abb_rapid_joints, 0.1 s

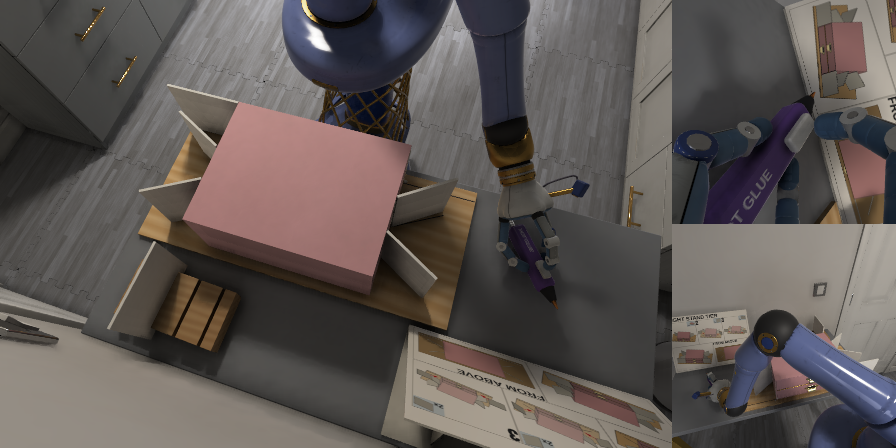R joints -54 59 12 103 -150 52 -137, 427 545 62, 69 58 -43, 72 -56 41, 35, tips 0 -19 148, 29 17 140, -18 15 145. Torso joints 577. Base. Camera 756 323 807, -32 -18 -93, -40 92 -4
MoveAbsJ [-54.2,58.6,12.2,103.4,-150.3,51.8,-137.2], vmax, fine, tool0;
g_MoveTo 34.7;
Set_thumb [0.0,-19.3,147.9];
Set_index [29.0,16.6,139.6];
Set_middle [-18.2,14.6,144.6];
Set_torso [576.6];
Set_base [0.0,0.0,0.0];

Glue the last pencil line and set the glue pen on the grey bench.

MoveAbsJ [-52.0,63.1,12.2,101.9,-159.5,53.6,-133.2], vmax, fine, tool0;
g_MoveTo 19.2;
Set_thumb [0.0,-8.0,143.2];
Set_index [29.2,16.7,139.7];
Set_middle [-8.3,2.5,138.6];
Set_base [0.0,-0.1,0.0];
